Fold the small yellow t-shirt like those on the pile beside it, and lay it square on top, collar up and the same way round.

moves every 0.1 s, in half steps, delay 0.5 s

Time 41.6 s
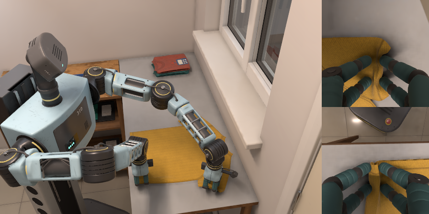C541 R472782457499600505487495599006t518489631i519511631m481513631r481488631e451682396 L545782448502600505458505409007t519511631i519488631m481488631r481512631e496706502

Rr500506499 Lt500498499m500502499r500493499
Rt500504498i500496498m500498499 L498504502r500494499
R498504500t500514494i500482492m500482492r500516491 Lt500488494i500518492m500518491r500483491
Rt500522488i500469481m500468482r500528481 L498504502t500479488i500531482m500531481r500471481
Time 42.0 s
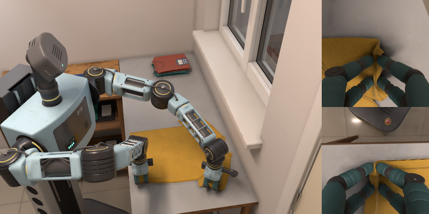C541 R472782458499600505487495599001t518491633i519509632m481511632r481492632e451682396 L545781449502600505458505409002t519509632i519490632m481491632r481510632e497706503

Rt500528482i500461471m500460472r500536471 Lt500473483i500539472m500540471r500462471
hold
Ri500461472m500461473 Lr500463472
hold
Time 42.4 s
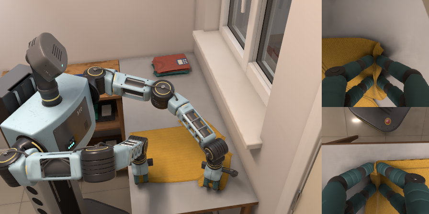C541 R472782458499600505487494599001t518492632i519509632m481512632r481495632e451682396 L545782449502600505458505409000t518507632i519491631m481491632r481508632e497706503

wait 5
R498496500498500500500 L498488502500498502500
R498490500496500500500 L498474504498498504500
R498486502494500498500 L498462508496496504500
R498484504 L496456510496494502500
R496484506496500498500 L494456514496492500500
R496486506496500500500 L494456518496490500500
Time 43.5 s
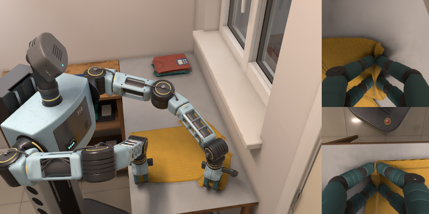C541 R472781458499600505487495599000t518493632i519508631m481511631r481495632e451682396 L545781449501600505459505409000t518507631i519492631m481491632r481508632e497706503

R496486508496500500500 L494458522496488500500
R498486510496500500500 L494460526496486500500
R496486510494500500500 L494462530496484500500
R496488510 L494464532496482500500
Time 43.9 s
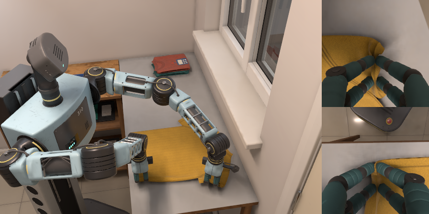C541 R472779458500600502487498599000t518493632i519508631m481511631r481495632e451680398 L545774451500600502462502408000t518507631i519492631m481491632r481508632e498702507

R496488512496500498500 L494466536496480500500
R496488514496500498500 L492468538496478500500
R496490516496500498500 L492472542496476500500
R496490516496500500500 L492474544496476500500
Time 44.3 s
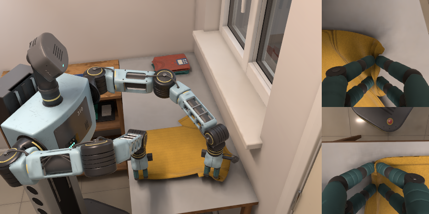C541 R472777460500600500487500599000t518493632i519508631m481511631r481495632e451679400 L544768455500600500468500405000t518507631i519492631m481491632r481508632e498699515

R494492516496500500500 L492478546496474502500
R494492516496500500500 L490480546496474502500
R496494518496500498500 L490482548496472502500
R496494518496500498500 L490486550496472502500
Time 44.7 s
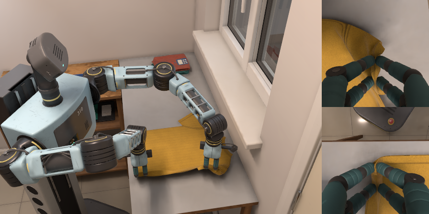C541 R472775463501600497487503599000t518493632i519508631m481511631r481495632e451678403 L544762462501600497482497402000t518507631i519492631m481492632r481508632e498696523

R496494518496500498500 L490490552496472502500
R494496518496500500500 L492492550496472502500
L494494534
R496500506498500500500 L496496518498488500500
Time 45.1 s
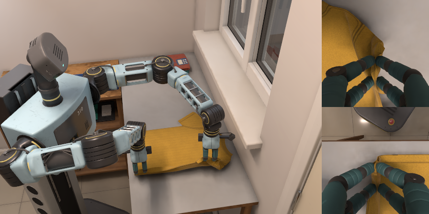C541 R471774465501600495487505599000t518493632i519508631m481511631r481495632e451678406 L542759470501600495498495400000t518507631i519492631m481492632r481508632e497694533

L496498504500496500500
hold
hold
hold
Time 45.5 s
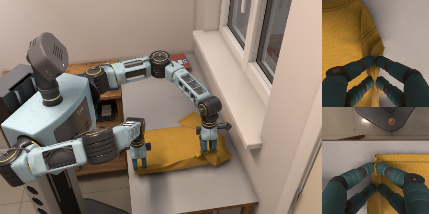C541 R471773468501600493487507599000t518493632i519508631m481511631r481495632e451678410 L542758477501600492511492401000t518507631i519492631m481492632r481508632e494694541

hold
Re502508496
Re510540478
Re514572458
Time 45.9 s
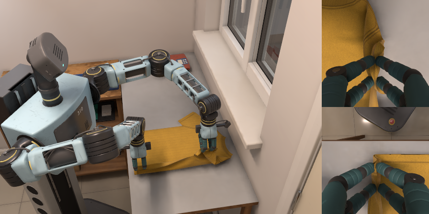C541 R471773468501600492487508599000t518493632i519508631m481511631r481494632e451678410 L541758478501600492513492401000t518507631i519492631m481492632r481508632e494694542

R498498500e514600452
Re508614454 Le502500496
Re500618464
Re490624472
Re482624484
Re474620494
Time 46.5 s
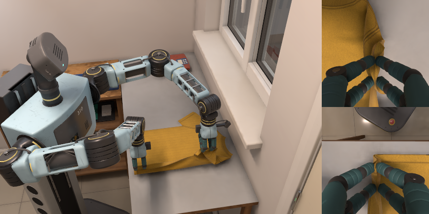C541 R471773468501600492487508599000t518493632i519508631m481511631r481494632e453688405 L541758478501600492513492401000t518507631i519492631m481492632r481508632e494694542

R498498500e478586502 L494488506500494492500
R496494504e488544508 L492476514500490484500
R496494510e496516512 L490476526500484478500
R494496514 L490488536498480476500
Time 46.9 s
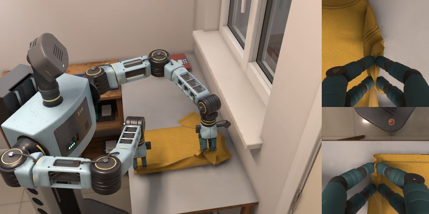C541 R471773469500600492486508599000t518493632i519508631m481511631r481494632e452708399 L541758478501600492513492401000t518507631i519492631m481492632r481508632e494693542

R494500516498500498500 L490500542498478476500
R496500516 L490506544496476478500
R496502516 L490510544494476482500
R496502516 L490512544492476486500
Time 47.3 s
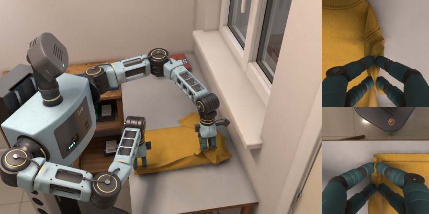C541 R471773469501600492487508599000t518493632i519508631m481511631r481494632e449719400 L541756479507599492516491402000t518507631i519492631m481492632r481508632e492692546

R496504516 L490518544490476490500
R496506514 L490520544490476494500
R494506514 L492524544490478500500
R494508514 L492526542490478504500
